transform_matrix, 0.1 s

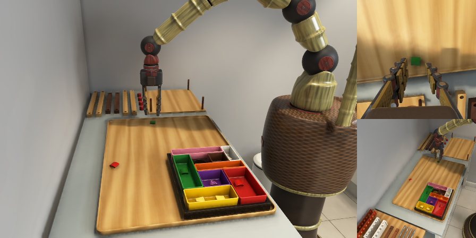R 702 51 930, -1 -1 -100, 97 24 -1, 38. Base. Camera 422 1164 1379, 13 -91 -39, -99 -15 3
matrix: -0.243 0.970 -0.006 0.702 0.970 0.243 -0.009 0.051 -0.007 -0.008 -1.000 0.930; gripper: 0.038
base: 0.000 0.000 0.000

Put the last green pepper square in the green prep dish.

matrix: -0.167 0.986 -0.007 0.702 0.986 0.167 -0.010 0.050 -0.008 -0.009 -1.000 0.920
